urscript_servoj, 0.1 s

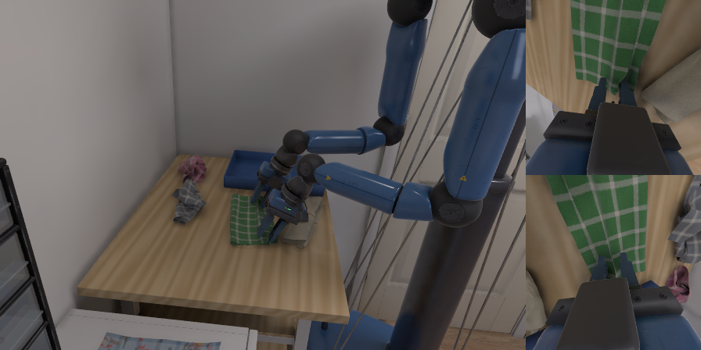R joints -18 -10 103 -6 -68 -74, 454 -118 26, 43 4 -90, 90 3 43, 26. L joints -33 -8 101 -16 -72 -52, 431 53 25, 44 2 -90, -90 -4 -44, 26. Torso joints 798. Base. Camera 480 828 583, -3 -90 -44, -100 0 6
servoj([-0.3101, -0.1791, 1.8002, -0.1032, -1.1828, -1.2863]) # right
rq_move(185) # right
servoj([-0.5821, -0.1460, 1.7659, -0.2744, -1.2540, -0.9042]) # left
rq_move(184) # left
set_torso([0.798])
set_base([0.000, 0.000, 0.0000])

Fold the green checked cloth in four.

servoj([-0.3149, -0.1914, 1.8360, -0.1045, -1.2064, -1.2841]) # right
servoj([-0.5888, -0.1551, 1.7987, -0.2751, -1.2774, -0.9042]) # left
